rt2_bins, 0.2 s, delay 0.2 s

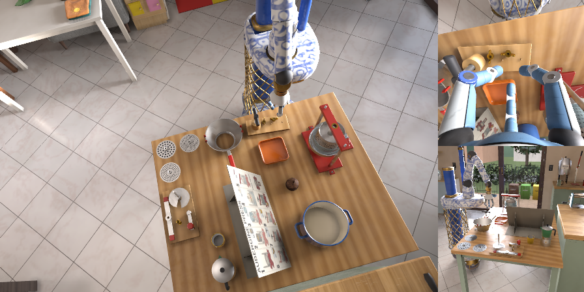R 355 -117 133, -1 0 -100, 63 78 0, 34, tips 0 -25 146, 22 12 147, -21 12 146. Base. Camera 1011 -451 1264, -43 1 -90, 24 97 -11

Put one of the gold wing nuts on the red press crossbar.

0 127 127 110 128 130 124 194 128 128 128 128 128 128 128 128 128 128 128 128
